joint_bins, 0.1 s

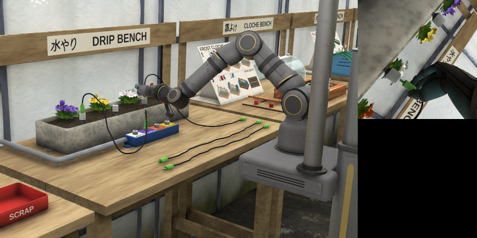R joints 5 44 28 98 24 -62 -115, 678 67 162, 71 -71 -4, 70 70 15, 7, tips 11 29 105, 20 48 106, 5 48 105. Torso joints 498. Base. Camera -608 1555 580, 58 -77 -26, -80 -61 3

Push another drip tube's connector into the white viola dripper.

128 129 128 128 127 127 129 0 128 128 128 128 128 128 128 128 128 128 128 128 128
